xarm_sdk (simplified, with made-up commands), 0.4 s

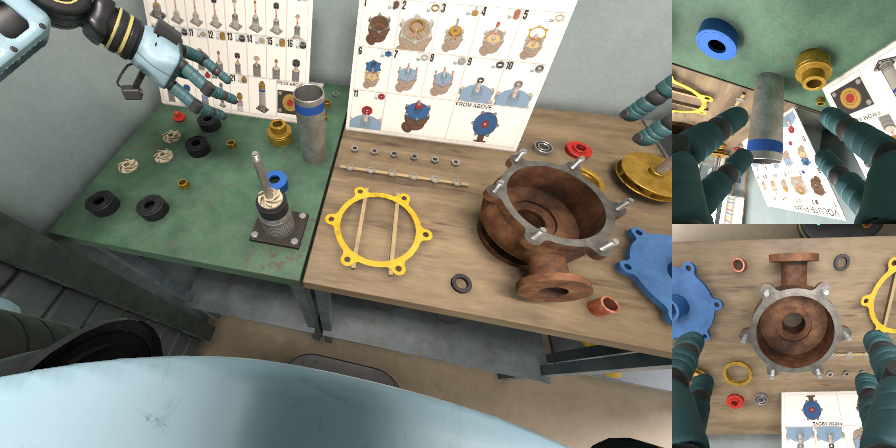R 402 -299 1120, 0 0 -100, 0 100 0, 112, tips 19 -66 131, 19 66 131, -19 66 131, -19 -66 131. L 532 318 992, 34 -56 -76, 85 53 -1, 51, tips 19 34 131, 19 -34 131, -19 -33 131, -19 33 131. Base. Camera 120 15 1290, 52 11 -85, 21 -98 0
right.set_servo_cartesian([402.0, -298.9, 1120.3, -180.0, 0.0, -180.0])
right.set_gripper_position(850)
right.move_thumb(18.6, -65.9, 131.1)
right.move_index(18.6, 65.7, 131.2)
right.move_middle(-18.6, 65.7, 131.2)
right.move_ring(-18.6, -65.7, 131.2)
left.set_servo_cartesian([531.6, 318.0, 992.3, -179.0, 40.7, 122.9])
left.set_gripper_position(388)
left.move_thumb(18.8, 33.6, 131.5)
left.move_index(18.6, -33.6, 130.7)
left.move_middle(-18.6, -32.8, 131.0)
left.move_ring(-18.6, 32.9, 130.8)
base.move(0.0, 0.0, 0.0)

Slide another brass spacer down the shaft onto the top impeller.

right.set_servo_cartesian([402.3, -298.9, 1120.1, -180.0, -0.1, -180.0])
left.set_servo_cartesian([578.3, 364.3, 895.7, -179.8, 40.1, 130.0])
left.move_thumb(18.4, 34.4, 130.6)
left.move_index(18.6, -33.6, 130.6)
left.move_ring(-18.6, 32.8, 130.8)
base.move(-0.1, -0.1, 0.0)
